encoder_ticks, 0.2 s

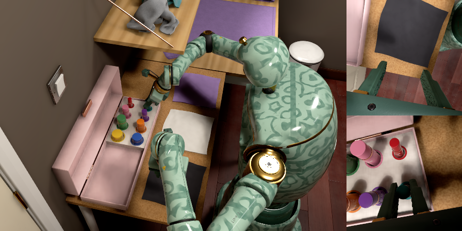R joints 90 38 -80 115 84 -106 107, 577 -137 64, 50 1 -87, 1 -100 0, 20. L joints 109 70 -71 133 150 -119 18, 390 251 182, 1 -16 -99, -100 -1 -1, 60. Torso joints 191. Base. Camera 275 775 1113, 13 -63 -76, -98 -22 2
3073,2477,1143,3353,3003,847,3268,20,3293,2840,1235,3564,3755,695,2249,60,191,0,0,2048

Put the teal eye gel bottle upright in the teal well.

3064,2477,1141,3350,2991,853,3265,15,3293,2840,1235,3564,3755,695,2249,60,191,0,0,2048
